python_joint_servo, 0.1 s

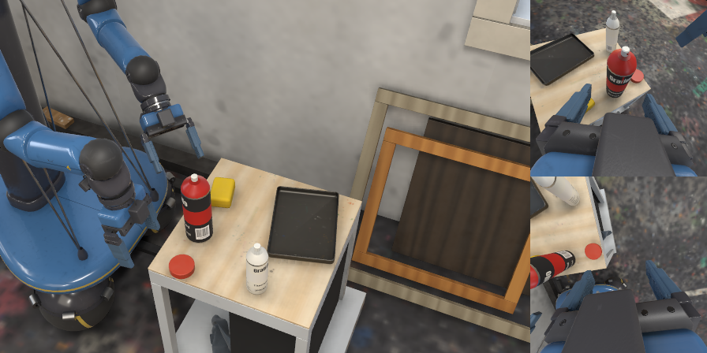R joints 16 4 111 3 -104 -15, 479 -314 684, 21 0 -98, 0 -100 0, 94. L joints -38 -14 111 0 -45 0, 431 -57 665, 62 -48 -62, -61 -79 0, 94. Torso joints 497. Camera 1005 -953 1709, -26 64 -72, 92 38 1
right.servo_j([0.271, 0.072, 1.935, 0.056, -1.807, -0.253])
right.gripper.move(0.094)
left.servo_j([-0.661, -0.240, 1.938, -0.001, -0.794, 0.004])
left.gripper.move(0.094)
torso.move(0.497)

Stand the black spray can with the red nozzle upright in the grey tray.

right.servo_j([0.271, 0.076, 1.943, 0.056, -1.818, -0.252])
left.servo_j([-0.662, -0.236, 2.013, -0.001, -0.872, 0.004])
torso.move(0.472)
